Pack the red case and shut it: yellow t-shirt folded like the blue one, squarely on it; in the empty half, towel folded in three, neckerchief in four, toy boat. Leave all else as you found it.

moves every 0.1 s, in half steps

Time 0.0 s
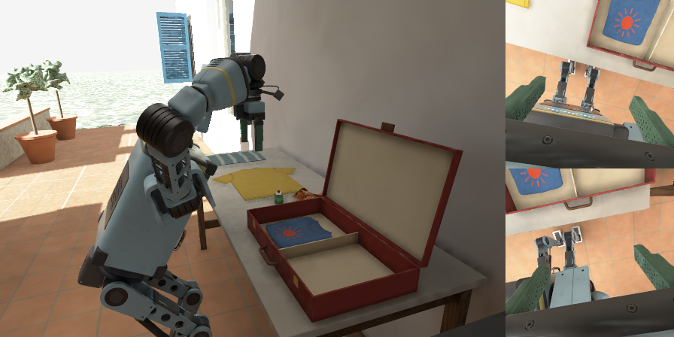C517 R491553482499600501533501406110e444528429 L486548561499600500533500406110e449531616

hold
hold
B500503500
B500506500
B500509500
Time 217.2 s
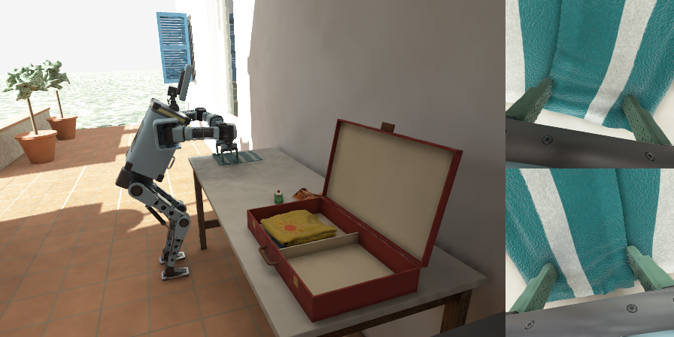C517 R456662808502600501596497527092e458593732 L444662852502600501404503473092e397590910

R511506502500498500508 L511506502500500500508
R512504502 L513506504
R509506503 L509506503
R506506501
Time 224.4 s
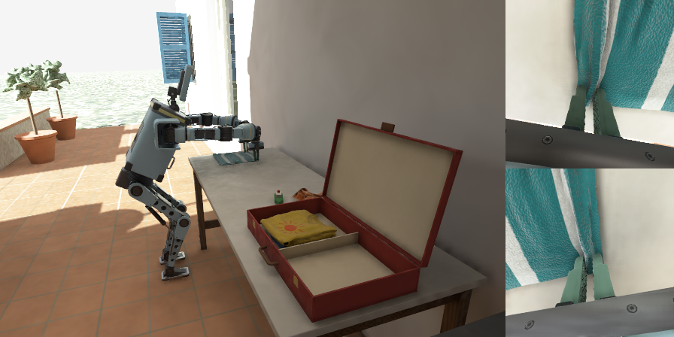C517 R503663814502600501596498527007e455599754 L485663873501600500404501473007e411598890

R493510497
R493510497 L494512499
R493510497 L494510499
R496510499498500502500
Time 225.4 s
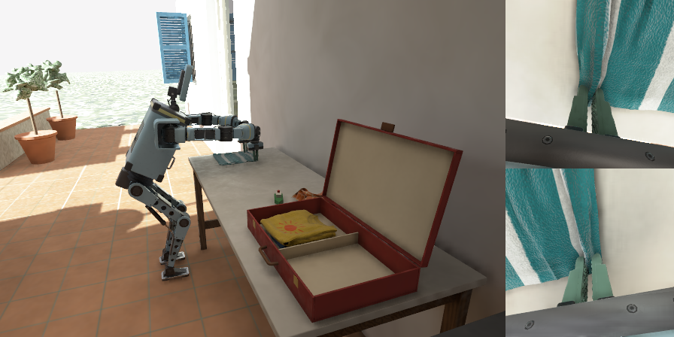C517 R502663814501600500596499527007e455599753 L485663873501600500404501472007e410598891

R493504497 L494504501
R491496497 L490498500
R489490498 L489490498
R489484498 L489484498
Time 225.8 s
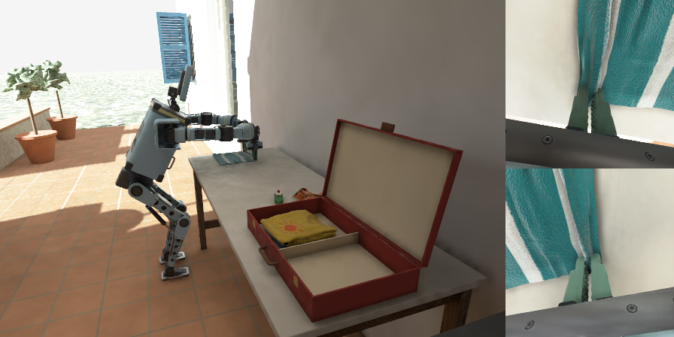C517 R501661814501600500596499527006e456599751 L483662872501600500404501472006e409597893

R483478495501500496500 L483478495501500496490
R474474492503500493500 L474476492503502493500
R470472491503500491500 L470474491503500491500
R470472491503500491500 L472472490501500492500
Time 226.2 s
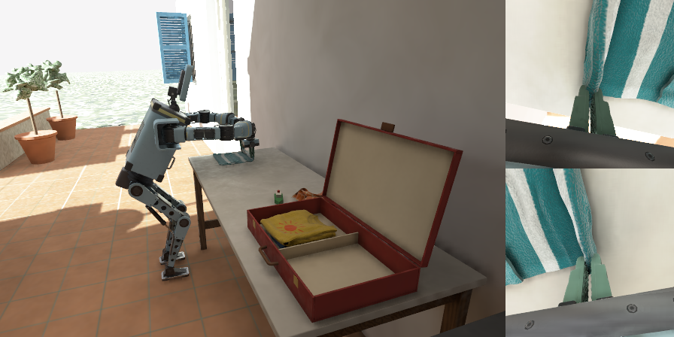C517 R495656812506600501596493527006e457596743 L478656870506600502404506472004e405593899

R470472491503500491500 L472472492501500492500
R470472493503500493500 L472474492503500491500
R470472493503500491500 L472474490503500491500
R470472491501500492500e500476472 L472474490503500491500e481478523
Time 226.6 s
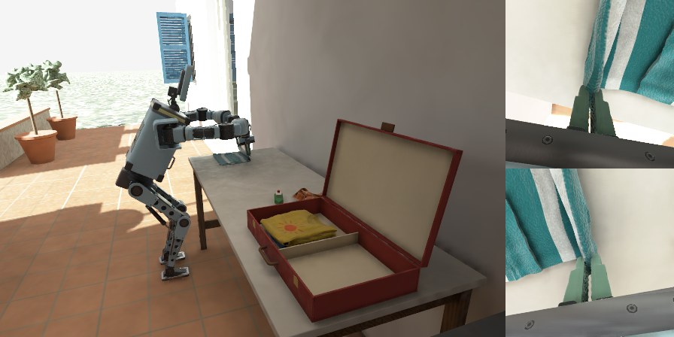C517 R489650810513599503595487527006e458592735 L472650869512599503405513473004e400590906

R470470491503500491500e500474474 L472472492503500491500e481478521
R472472492503500493500 L472472492501500492500e479482522
R472472492503500493500 L472472490501500492500e477482522
R470472491503500491500 L472472490503500491500
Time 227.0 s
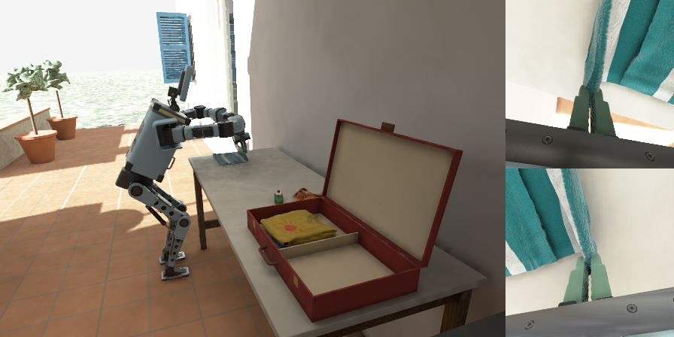C517 R483643808519598505595480526006e458587730 L465645867519598505406519473004e396585911

R470470491503500491500 L472472490503502491500
R470472491501500492500 L474474490503502491500
R474484492503500491500 L475486494503500491500
R477498496503500491500 L477498494502500489500
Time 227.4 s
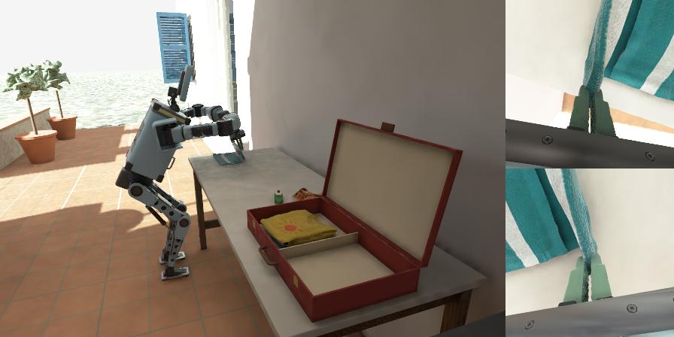C517 R477639806526596507593473526006e457584725 L460640865525597507407526474004e392583914

R477506496503500491500 L479506493502500489500
R477506494502500489500 L479508493502500489500
R476512492502500489500 L477512494502500489500
R477518494503500491500e499500492 L477516494503500491500
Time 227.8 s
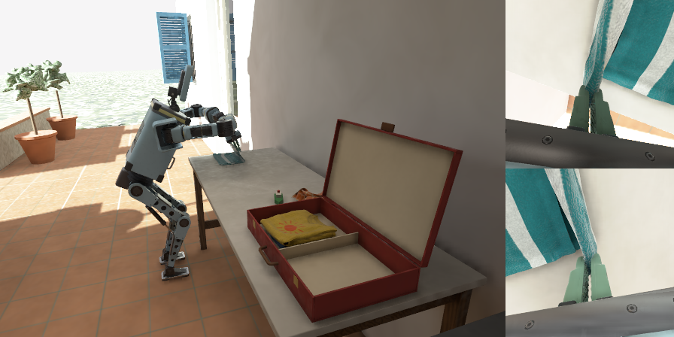C517 R472641804533594509591466525006e457585723 L455642864533594509410534474004e388584917

R477522494503498491500 L476520492503500491500
R476522492503498491500 L479520493502500489500
R474522492503500491500 L477522494502500489500
R474520492502500489500 L476520492502500489500
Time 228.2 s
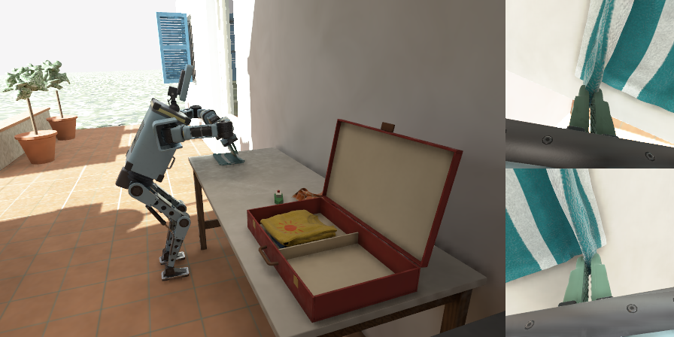C517 R467645803539591511588459525006e457586721 L450647862539591511412541475004e386586919

R475520494502500489500 L476520492503500491500
R476522492503500491500 L477520494503500491500
R476522492503500491500 L479518493502500489500e493506507
R476520492503500491500 L476520492502500489500
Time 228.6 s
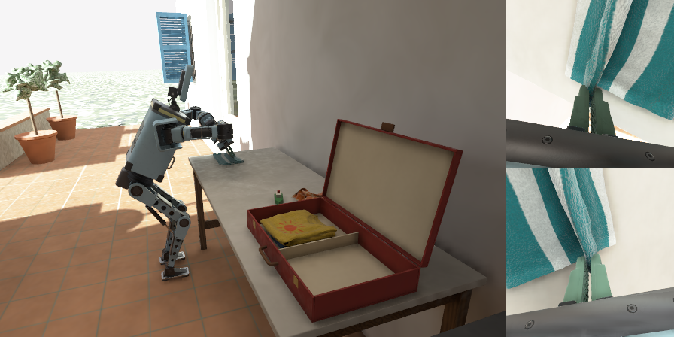C517 R461650801545588513585453524006e457589720 L445651860546588512415547476004e385588920

R475520494502500489500 L476518492503500491500
R475520494502500489500e501508508 L476518492503500491500
R474522492503500491500 L477520494502500489500
R476520492503500491500 L479520493502500489500
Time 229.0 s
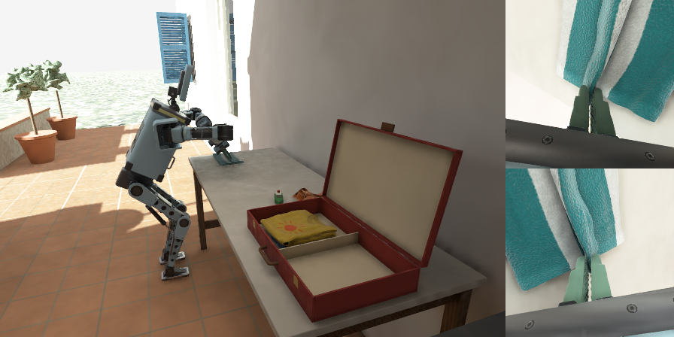C517 R456654799552584514581446523006e457592722 L440655859552584514419554477004e384591921

R474520492503500491500 L477522494502500489500
R476520492503500491500 L476520492503500491500
R481516495 L481514495
R485512496500500498500 L487510496502500498500
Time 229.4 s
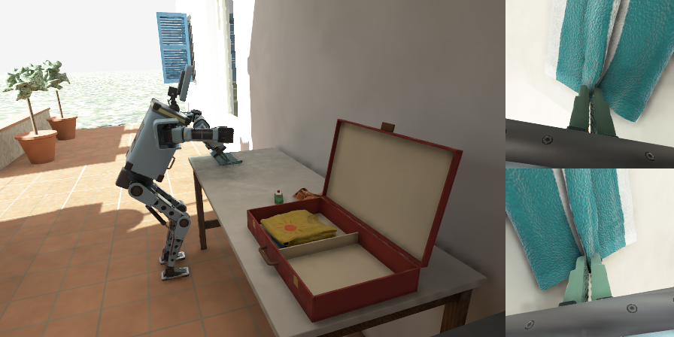C517 R452658798556582516579442522006e457596723 L436658857556582515422558477004e384595921

L491506497
R498502498
hold
R500500500
R500500500500500500506 L502500500498500500510
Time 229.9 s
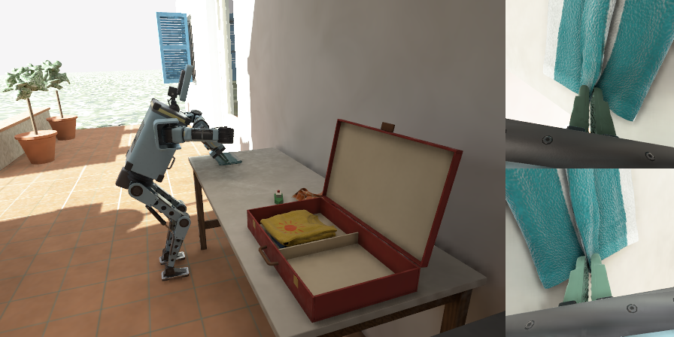C517 R451659797556582515579442522006e457596724 L435659857556581516422558478004e385596920

R496498501499500506500 L498500500497500507508
R494498499496500513512 L494498499496500515516
R491498497495500517500 L491496497497500517500
R489498496495500519504 L489498498495500519512
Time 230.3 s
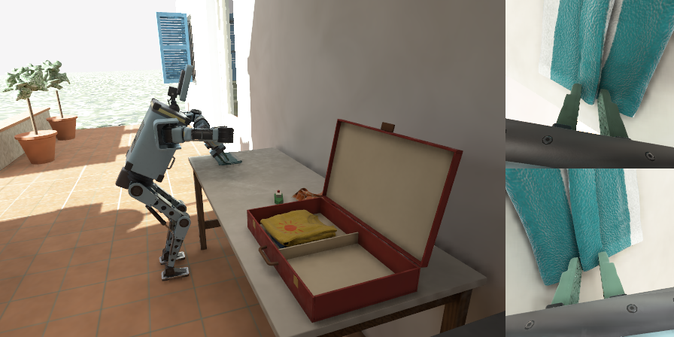C517 R450658797549586513583449523024e457595723 L434659857549586514417551476024e384594921

R489498496496500523500 L488498498494500523500
R487496496494500525500e498486490 L485496496494500525500
R485492494492500528500 L485492496492500528500
R483488495492500528500 L483488495492500528500
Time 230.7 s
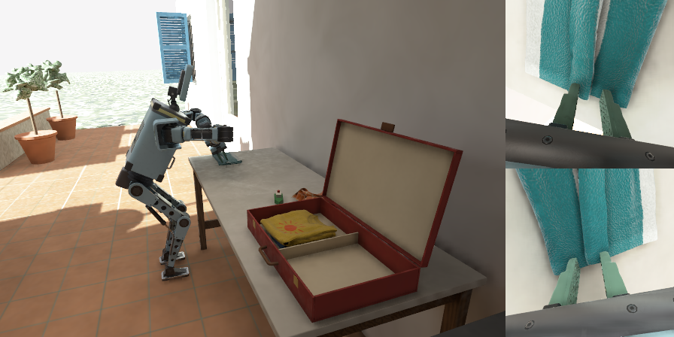C517 R447657796533594509590466525028e457593720 L431658856533594509409534474028e384591921

R487480496492500528500 L487480496492500528500
R494470499492500528495 L491470497492500528495e505472493
R501470506494500523500 L504470497494500523500
R510478513497500517495 L515478495496500515490
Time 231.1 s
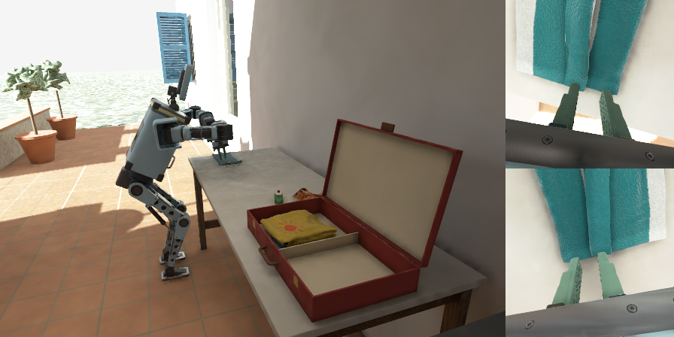C517 R445651796514599504595485527023e457590720 L430652855514599503405515473028e385586920

R515484518496500513500 L521484495496500513500
R519482519496500513495 L525482494496500513485
R522484523496500515500 L527484494496500515500
R526488522496500515496 L532488495496500515493
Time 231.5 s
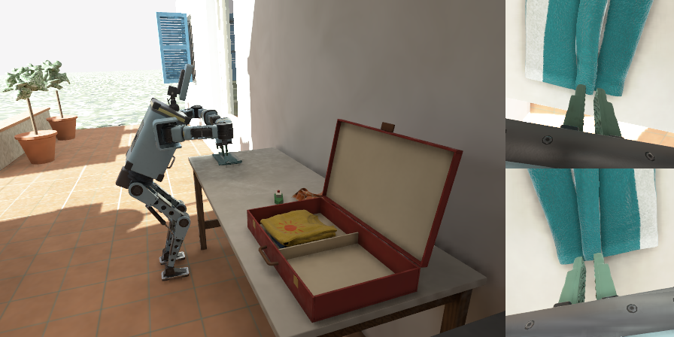C517 R449648800504600502596496527013e457589723 L435648854504600501404504473013e389585916

R530496524496500513500 L536494496498500512500
R532502525496500511500 L538500498498500511500
R534506523497500509500 L538504498498500511500
R534508521497500507493 L538506498497500509493
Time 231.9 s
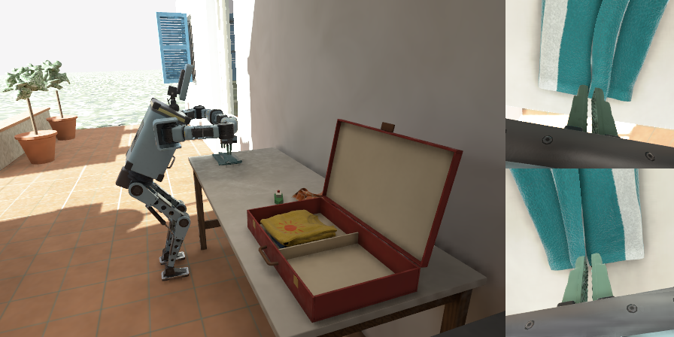C517 R456648806495600499596506527007e458590729 L443648853495600498404494473007e395586911

R529508520497500507500 L536506498499500508500
R527506518499500506500 L533506501499500506500
R518504511 L520504501
R507502505
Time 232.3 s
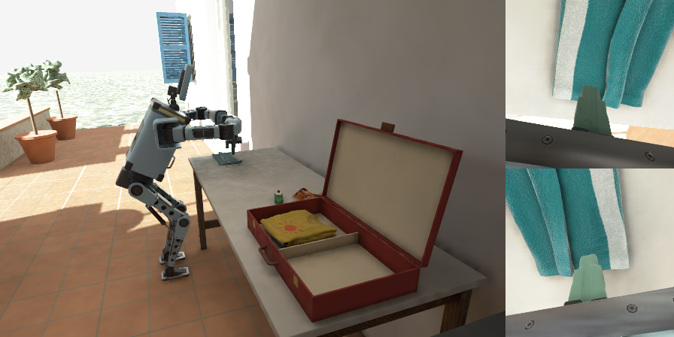C517 R461649809490599498596510527000e458592734 L449649853490599497404489473000e399588907

R500500502500500500500 L500500500500500500500
hold
R500502500
R498508498 L500508498
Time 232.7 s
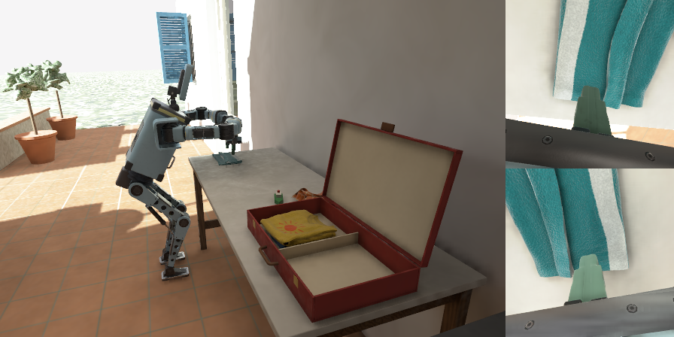C517 R462649810490599498596510527000e458592734 L449649853490599497404489473000e399588907

R498518498 L498518498
R498524498 L498524498
R496526499 L498526500
R494526499 L496528501
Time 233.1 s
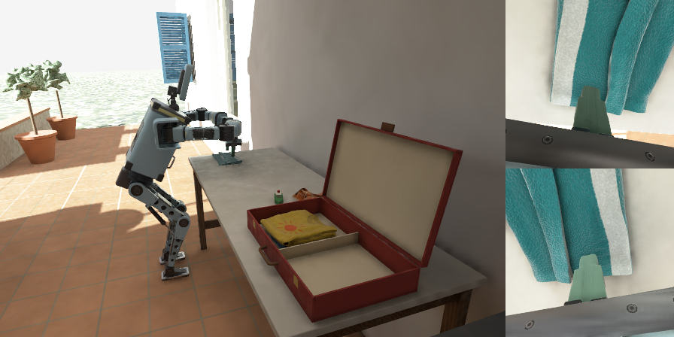C517 R461653809490599497596510527000e458594734 L449654853490599497404489473000e399590907

R496526499 L496528501
R498524498 L496526499
R498522498 L498522498
R496516501 L498514498
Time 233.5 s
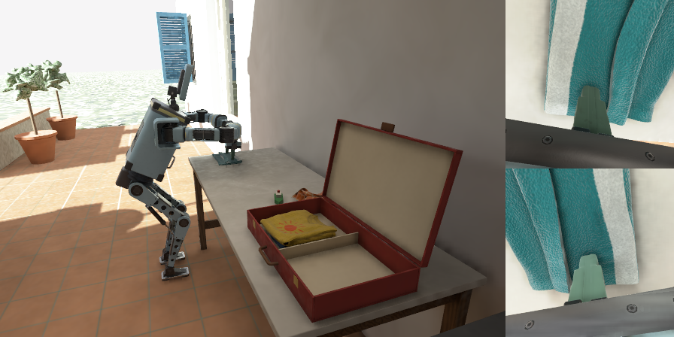C517 R460659809490599498596510527000e458597734 L448659853490599497404489473000e399593907

R498506500
hold
L500500500
hold
R500502500 L500502500
R500506500 L500506500
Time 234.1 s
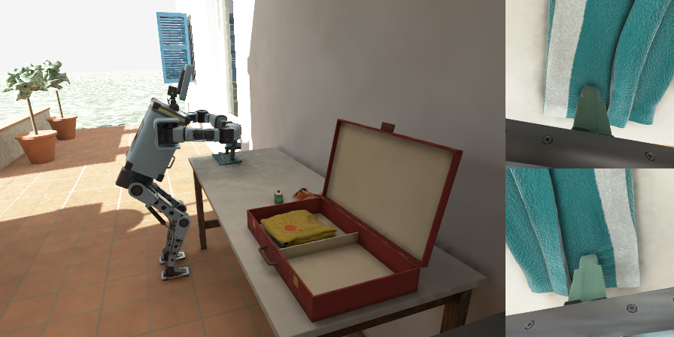C517 R460660809490599498596510527000e458598734 L448660853490599497404489473000e399594907

R500508500 L500508500
R500508500 L500508500
R498508500 L498508500
L498508500
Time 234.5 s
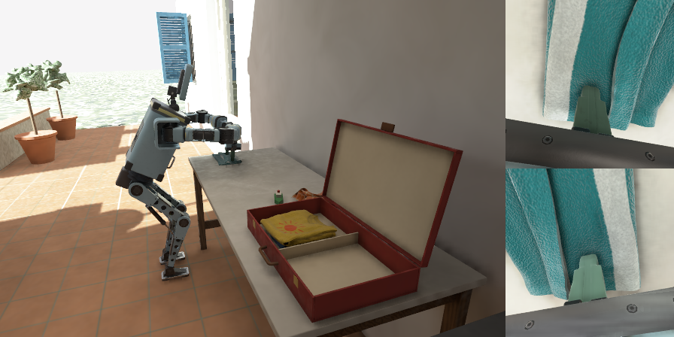C517 R460661809490600498596510527000e458599734 L448661853490599497404490473000e399595907

R500506500
L500506500
R498506498
hold
hold
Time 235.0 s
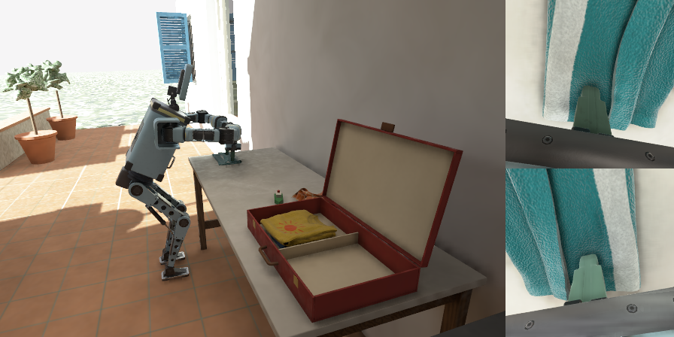C517 R460661809491600498596510527000e458599734 L448661853490599497404490473000e399595907

R498506500498500500510 L498506500500500500510
R496506499498500500509 L496504499500500500509
R493504497498500502511 L491504497500498502516
R493506497 L494504499
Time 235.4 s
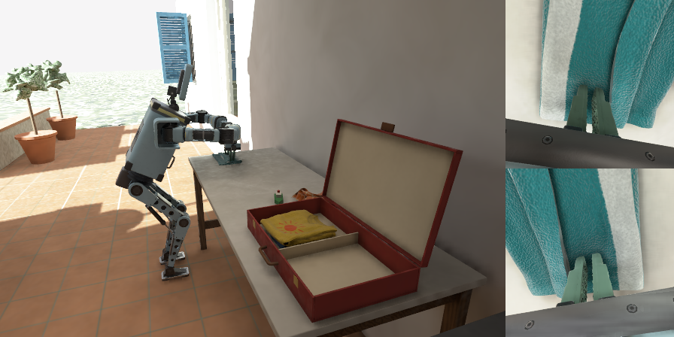C517 R459661809490599497596510527014e458599734 L447661852490599497404490472008e399595907

R491504497500500500510 L491506497500500502516
R489504496 L489504498
R491506495500500500509 L488504498500500500524
R491506497 L492504499
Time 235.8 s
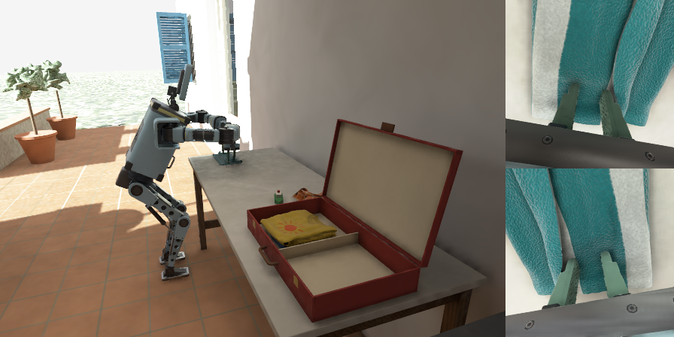C517 R457661808491600497596510527031e458599733 L445661852490599497404490472031e398595908

R491506497500500498509 L494506499500500498509
R489506496 L489506498500500498500
R491506495500500498508 L489506498501500496508
R489508496500500498500 L489506498
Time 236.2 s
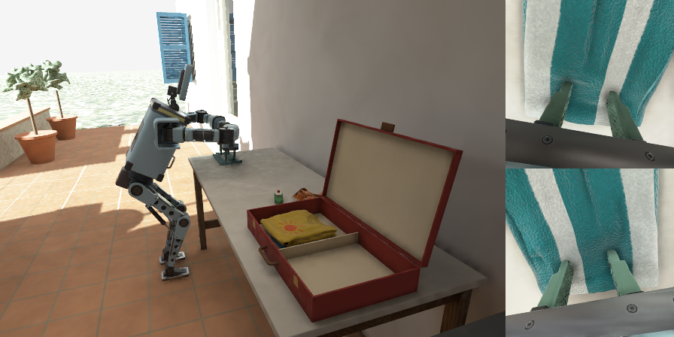C517 R455661808493600497596508527047e458599732 L443661851493600498404492472047e397595909

R491506497502500498509 L492506499500500498509
R489506496 L489506498500500500500
R491506497500500500508 L489506498502500500508
R489508498 L489506498500500500500
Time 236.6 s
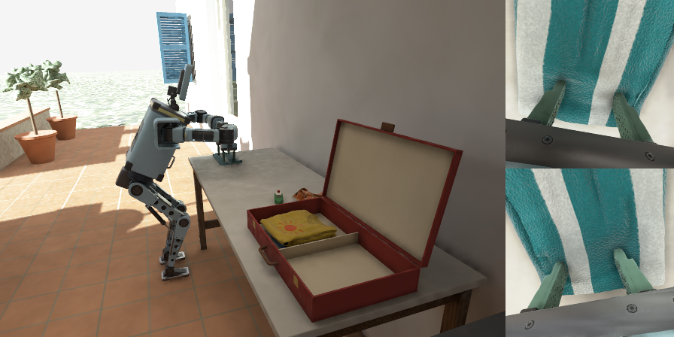C517 R453661807494600498596506527063e458599731 L441661851494600499404494472063e396594910

R489506498500500498509 L489506498500500500509
R487506496 L489508498500500500500
R489506498500500500509 L490508500500500500508
R489508498 L488506498
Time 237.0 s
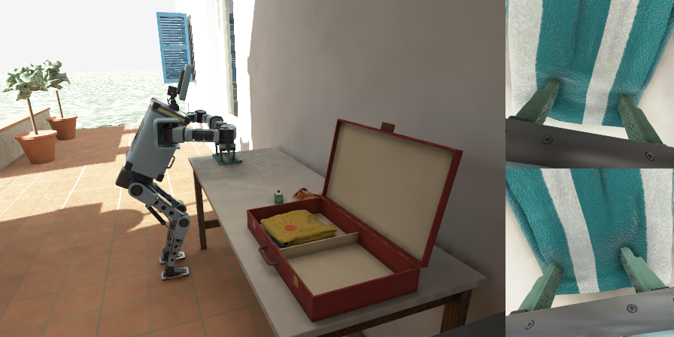C517 R451661807496600499596504527079e458599731 L440661850496600499404496473079e396595911

R491508497500500500509 L489506498500500500509
R489506496 L489508498
R491506495500500502509 L490508500500500502509
R489506496 L489506498500500502500
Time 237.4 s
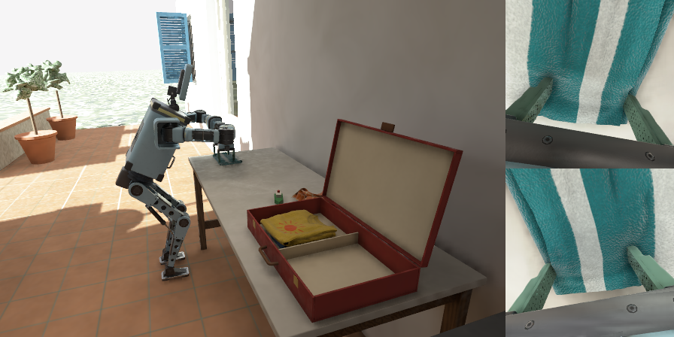C517 R450661806497600499596503527094e458599730 L438661850497600499404497473093e395595912

R491506497500500500500 L492506499
R491508497498500500497 L492508499
hold
hold
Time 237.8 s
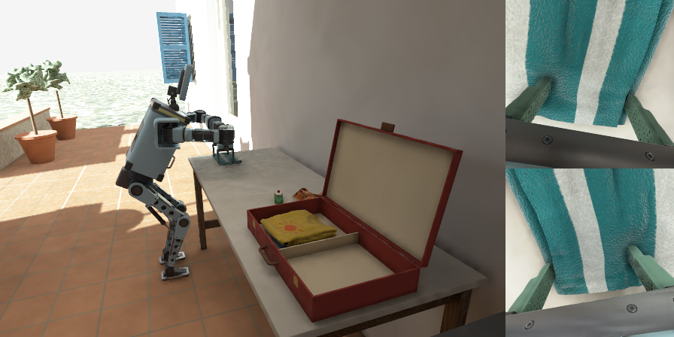C517 R448661806498600499596502527094e458599730 L437661849498600499404498472096e395595912

R498506498
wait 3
R498506498499500504503
hold
R500506498500500502497
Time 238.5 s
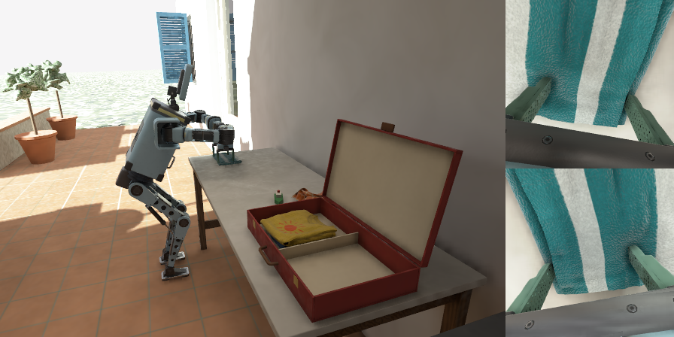C517 R448661806498600499596502527097e457599730 L437661849498600499404498472096e395595912

hold
hold
hold
R496496499 L496498499500500502497
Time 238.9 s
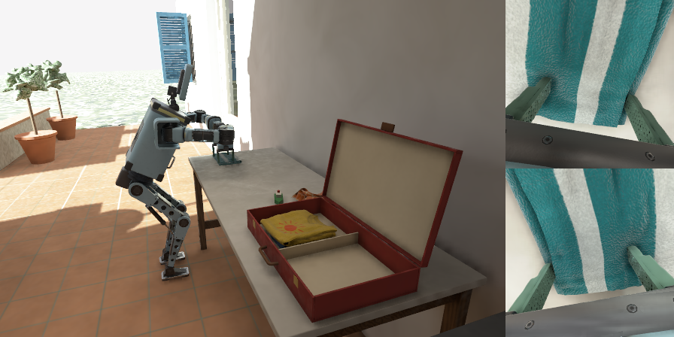C517 R448661806498600499596502527094e457599730 L437661849498600499404498472096e395595912

R496488499498500502496 L494490499500500502504
R494484499 L492484499500500500500
R492482499500500500491 L492482499500500498490
R491484497501500496500 L491484497501500496493
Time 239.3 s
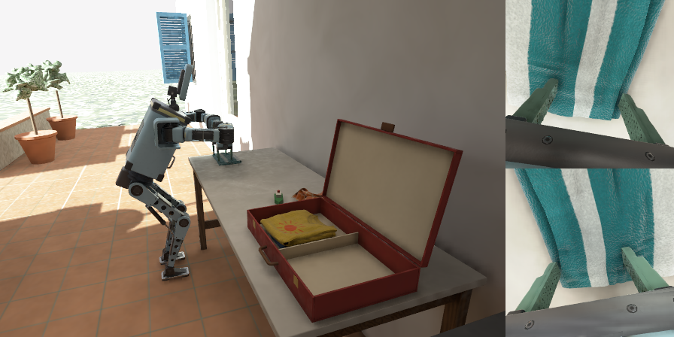C517 R447658805498600499596502527081e458597730 L435658849499600500404499473080e394593913

R489488496503500493492 L489488498501500494493
R487492496503500491500 L487492496503500491500
R483494497503500491489 L485494496502500489486
R481498497502500489500 L483496495502500489500
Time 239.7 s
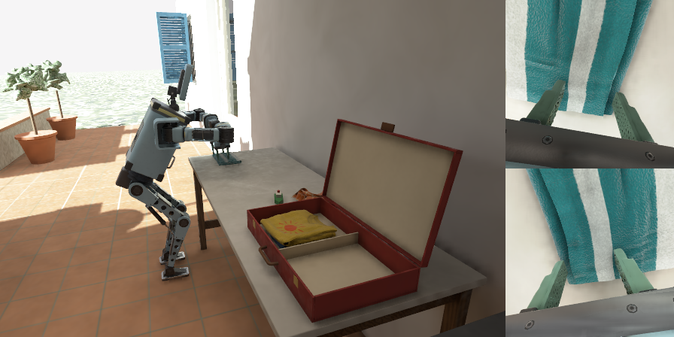C517 R444656804505600501596495527062e458596729 L432656848506600501404506473063e393592914

R481500495504500489490 L483498495502500489489
R483498495504498489500 L483500495502500489500
R483498495502500489492 L483500495502500489492
R485502496503500491500 L485504496503500491500
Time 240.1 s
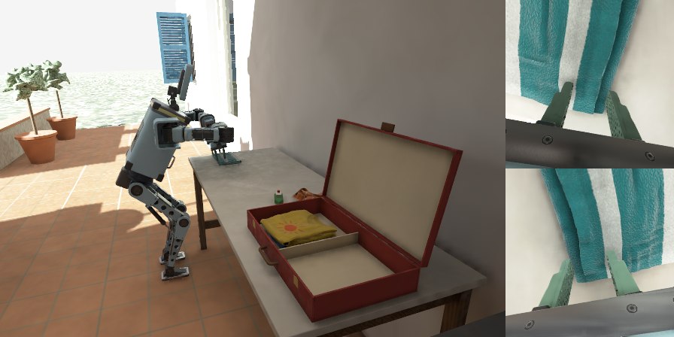C517 R440656803513599504595486527044e458595728 L428656847513599503405514473044e391592915

R486508498503500493500 L488506498503500493500
R489512498501500496500 L489512498501500496500
R491516497 L491516497
R493518497e501504504 L493520497e501504496
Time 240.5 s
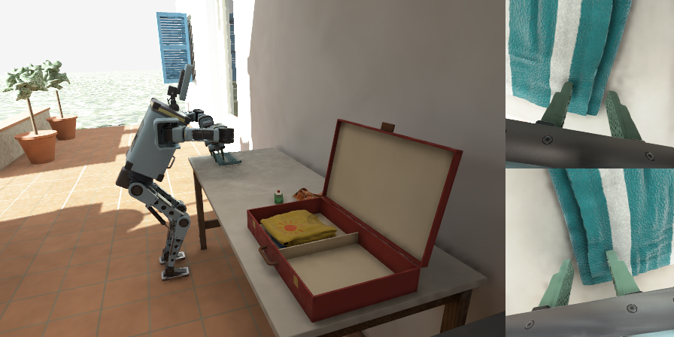C517 R438659803516599505595484527044e458597729 L426659847516599504405517473044e391593915

R494518499 L496518499
R498512500 L498512498
hold
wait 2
R500502500
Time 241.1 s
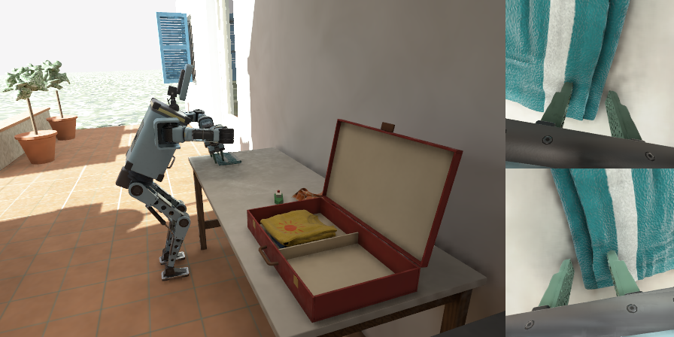C517 R438661803516599505595484527044e458597729 L426661846516599504405517473044e391594915

R500504500 L500504500
R500506500 L500506502
R502506500 L500506502
R502506500 L502506500
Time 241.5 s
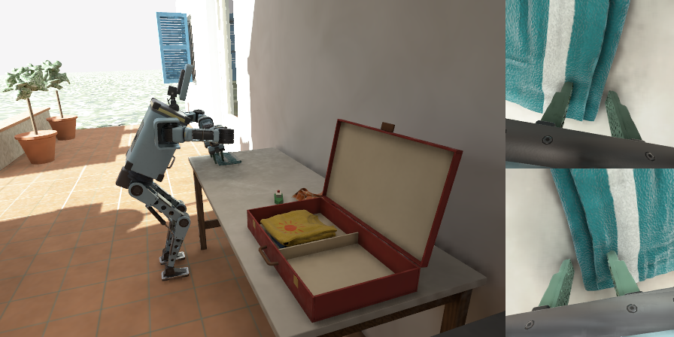C517 R438662803516599505595484527044e458598729 L426662847516599504405517473044e391594915

R502506500 L502508500
R500506500
L500506502
R502504500
R502506500500500500497
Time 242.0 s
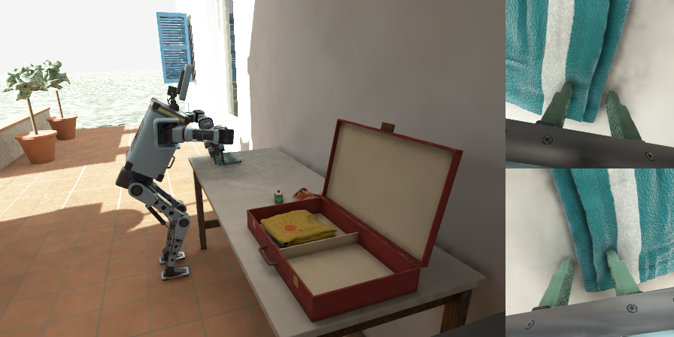C517 R438662803516599505595484527044e458598729 L426663847516599504405517473043e391595915

hold
hold
hold
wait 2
R502506500500500498497 L502506502502500500495
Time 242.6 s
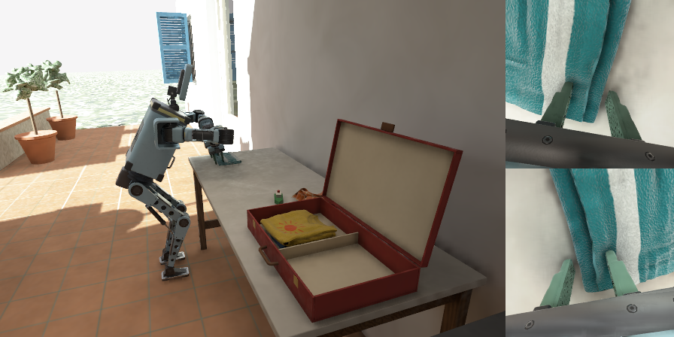C517 R438662803516599505595483527042e457598729 L426663847516599504405517473043e391595915

R504506501499500496500 L504506501501500496500
R504506501501500496496 L504506501501500494496
R506506501501500494500 L504508501501500494500
R506506501501500494496 L504508501503500493495
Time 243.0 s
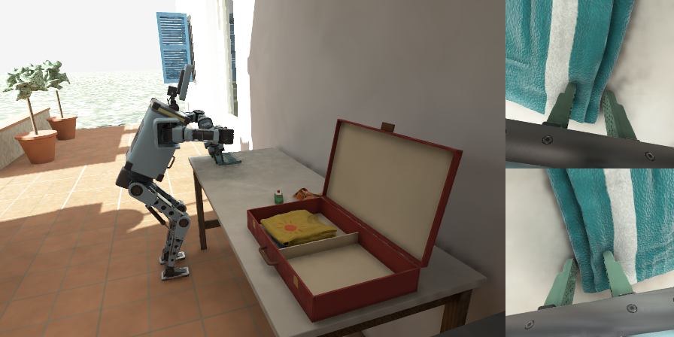C517 R438662803519598506594480527035e458598729 L427662847520598505406521473036e391595915

R506506501501500494500 L507508503503500493500
R506506501503500493495 L509506503501500494495
R509506503503500491500 L509506505501500494500
R508506501501500494496 L507506503501500494496
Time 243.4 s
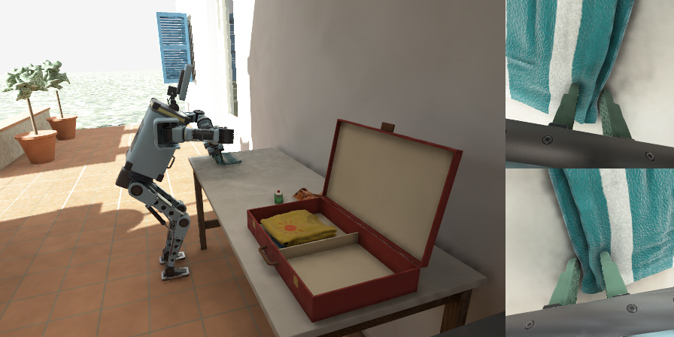C517 R439662803524597507593475527028e458598730 L427662847524597507407525473028e391595915

R511506502501500494500 L509506503503500491500
R508504501501500494496 L507504503503500491496
R509504503503502491500 L509506503501500494500
R506504501503500491496 L507504503501500494497
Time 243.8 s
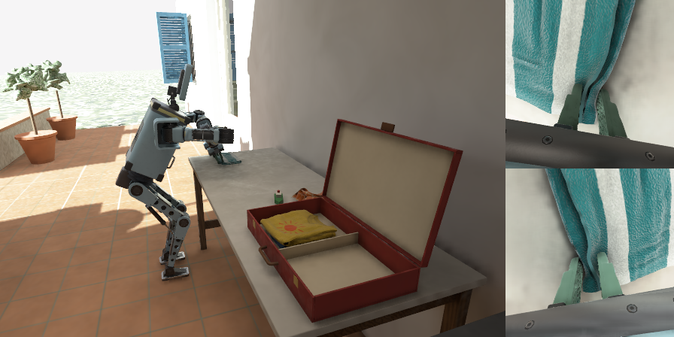C517 R440662803529595508592470526021e458598730 L428662847529595508408530474021e391595915

R506504501501500494500 L507506503503500493500
R506504501501500494496 L507504503503500493495
R506506501501500494500 L507504503501500494500
R506504499501500494495 L505504503501500494495
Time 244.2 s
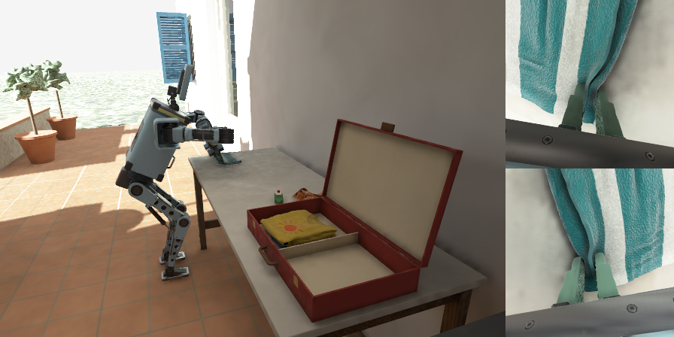C517 R441662804533594510590465526015e458598731 L429662847534594509410535475015e391596915

R506504501501500494500 L505506503503500493500
R506504501501500494493 L504506501503500495493
R504506499501500496494 L504506501502500498493
R502506500500500500495 L502506502500500500495
